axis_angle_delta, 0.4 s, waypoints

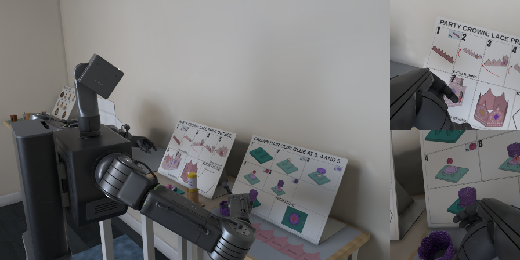R 541 -64 54, -2 82 -57, 100 2 0, 71, tips 13 -2 105, 18 81 106, 3 81 106, -10 82 103, -23 79 90. L 424 391 169, 44 -67 -59, -84 -55 0, 21, tips 12 -16 105, 13 -62 106, 5 -36 62, -8 -34 55, -18 -33 50. Base. Camera -196 -997 662, 51 82 -26, 85 -53 -2

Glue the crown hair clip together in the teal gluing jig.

right position: -0.1 3.3 -2.2; rotation: -0.51 -0.06 -0.86 0.1; thumb: 0.0 0.0 0.0; index: 0.0 0.0 0.0; middle: 0.0 0.0 0.0; ring: 0.0 0.0 0.0; little: -0.1 0.3 -0.1
left position: 0.0 0.0 0.0; gripper: 2.0; thumb: 0.0 0.0 0.0; index: 0.0 0.0 0.0; middle: 0.0 0.0 -0.1; ring: 0.0 0.0 0.0; little: 0.0 0.0 0.0
base: 0.0 0.0 0.0
